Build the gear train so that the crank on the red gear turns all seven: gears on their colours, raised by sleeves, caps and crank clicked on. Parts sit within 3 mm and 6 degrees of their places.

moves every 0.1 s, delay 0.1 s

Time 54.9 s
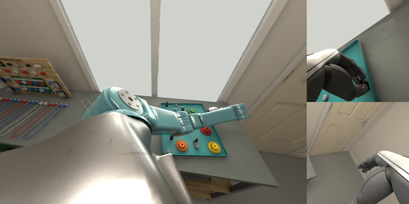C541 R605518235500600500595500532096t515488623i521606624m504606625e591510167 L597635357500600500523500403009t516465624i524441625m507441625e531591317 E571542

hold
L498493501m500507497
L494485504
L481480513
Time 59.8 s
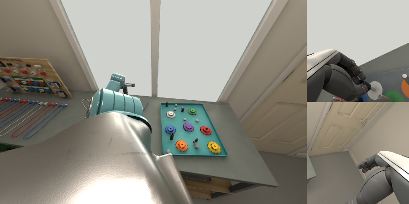C541 R605518235500600500595500532096t515488623i521606624m504606625e591510167 L447627413499600500523500403009t515466624i524442625m506441625e439593320 E571542

L500517500t501489497i499505498m500505498
L499510500t500496499i500502499m500502499
Lt500501500i500499500m500499500
L500501500t500501500i500499500
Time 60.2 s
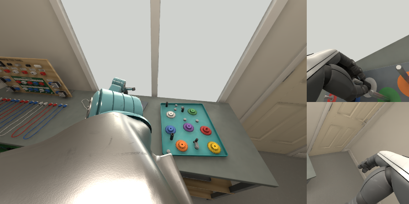C541 R605518235500600500595500532096t515488623i521606624m504606625e591510167 L447633413500600500523500403010t515466624i524441625m506441625e440595319 E571542

Lt500501500i500498500m500498500
Lt500502500i500497500m500497500
Lt500505500i500494500m500494500
Lt500505500
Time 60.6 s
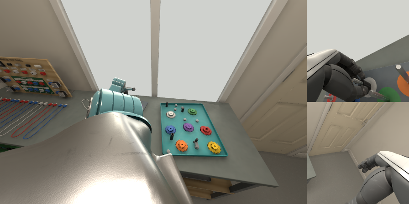C541 R605518235500600500595500532096t515488623i521606624m504606625e591510167 L447633413500600500523500403016t515469624i524439625m506438625e440595318 E571542

hold
L500499500
L500494500i500499500
L501486500
